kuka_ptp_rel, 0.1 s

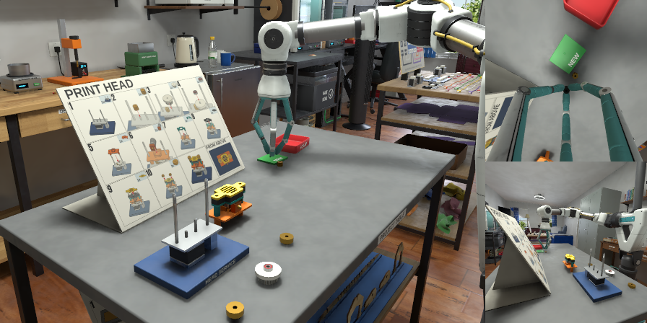R joints 112 39 -112 75 -74 82 22, 641 -205 51, 0 0 -100, -98 -18 0, 9, tips 0 -10 198, 10 6 199, -9 5 199. Torso joints 276. Base. Camera -46 624 415, 65 -68 -34, -72 -69 0

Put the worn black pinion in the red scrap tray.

PTP_REL {A1 -0.51, A2 0.55, A3 0.14, A4 -3.01, A5 -0.08, A6 0.51, A7 -3.38}
GRIP(0.0)
